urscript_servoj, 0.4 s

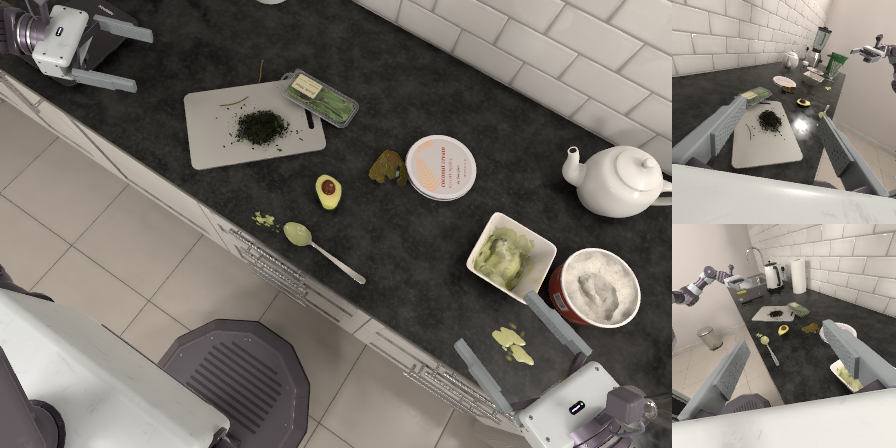R joints -10 71 50 112 -67 47 -116, 407 -338 266, 43 88 -23, 90 -42 8, 100. L joints 10 69 16 95 -64 45 -128, 486 355 189, 45 -88 -17, -89 -46 3, 97. Torso joints 704. Camera 234 -170 789, 31 13 -94, 55 -84 6
servoj([-0.1714, 1.2407, 0.8747, 1.9548, -1.1718, 0.8259, -2.0176]) # right
rq_move(11) # right
servoj([0.1771, 1.2008, 0.2746, 1.6528, -1.1203, 0.7871, -2.2273]) # left
rq_move(18) # left
set_torso([0.704])

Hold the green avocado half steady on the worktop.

servoj([-0.1034, 1.2524, 0.6150, 2.1578, -0.9675, 0.5756, -1.8490]) # right
rq_move(30) # right
servoj([0.3018, 1.1527, 0.1525, 1.9410, -1.0932, 0.4646, -1.9723]) # left
rq_move(53) # left
